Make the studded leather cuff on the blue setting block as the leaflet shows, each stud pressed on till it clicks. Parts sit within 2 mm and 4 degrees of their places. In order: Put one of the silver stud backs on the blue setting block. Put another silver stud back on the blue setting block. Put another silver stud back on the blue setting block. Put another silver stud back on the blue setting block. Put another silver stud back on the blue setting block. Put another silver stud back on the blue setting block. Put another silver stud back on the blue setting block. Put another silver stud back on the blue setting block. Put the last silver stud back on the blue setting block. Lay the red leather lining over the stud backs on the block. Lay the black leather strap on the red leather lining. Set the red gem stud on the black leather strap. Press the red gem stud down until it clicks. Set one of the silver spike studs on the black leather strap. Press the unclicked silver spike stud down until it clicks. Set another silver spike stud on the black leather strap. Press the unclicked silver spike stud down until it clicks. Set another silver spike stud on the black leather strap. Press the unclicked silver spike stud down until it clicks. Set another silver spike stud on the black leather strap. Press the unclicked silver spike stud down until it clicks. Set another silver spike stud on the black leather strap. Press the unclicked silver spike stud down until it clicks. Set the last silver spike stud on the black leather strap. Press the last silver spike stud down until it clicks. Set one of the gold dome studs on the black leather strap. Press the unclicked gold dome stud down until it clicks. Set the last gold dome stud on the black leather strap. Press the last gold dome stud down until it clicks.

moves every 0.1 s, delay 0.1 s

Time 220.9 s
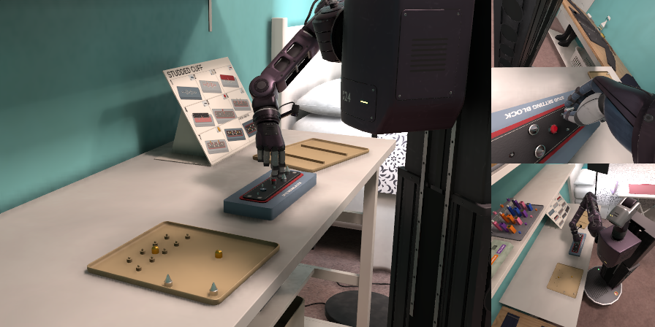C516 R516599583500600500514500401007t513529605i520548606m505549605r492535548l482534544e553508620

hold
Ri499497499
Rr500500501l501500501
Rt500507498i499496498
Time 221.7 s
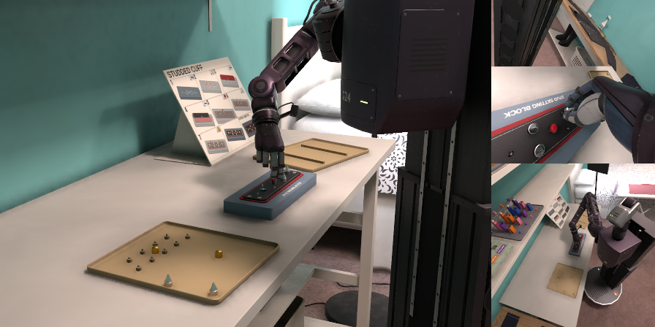C516 R515599582500600500514500401007t512529605i520547605m505549605r492535550l482534545e553508620

Rr500501499l500501499
hold
Rt500507498i499496499m500497499
Rl500500501
Rt500506498i499497499r500499501l500499501
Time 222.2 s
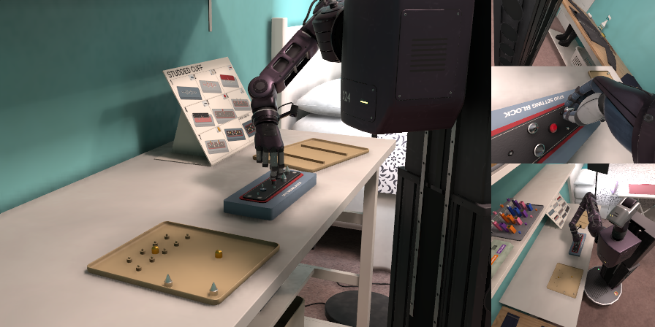C516 R515599582500600500514500401007t512529605i520548605m505549605r492536549l482535544e553508621

Rt500505498i499497499m500497499
Rt500504499m500498499r500499502l501499502
Rt500505499m500497499
Rt500508498i499496499m500496498
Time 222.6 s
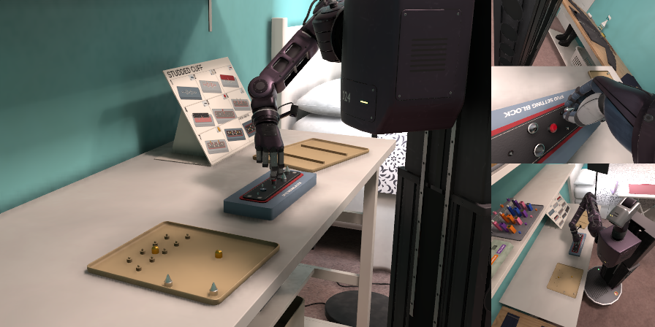C516 R515599582500600500514500401007t512528605i520548605m505549605r492535550l482534546e553508620

Rt501509497r500500499l500501499
Rt500508498
Rt500507498m500497499
Rt500506498
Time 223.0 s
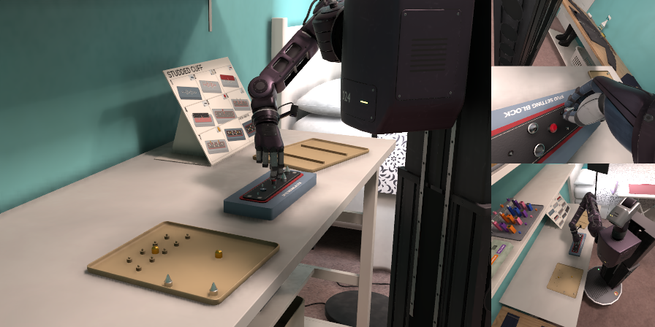C516 R515599582500600500514500401007t512529605i520548606m505549605r492535550l482534545e553508620

Ri499497499
Rm500497499r500500501l500499501
hold
Rt501509498i499496498m500496498r499500500
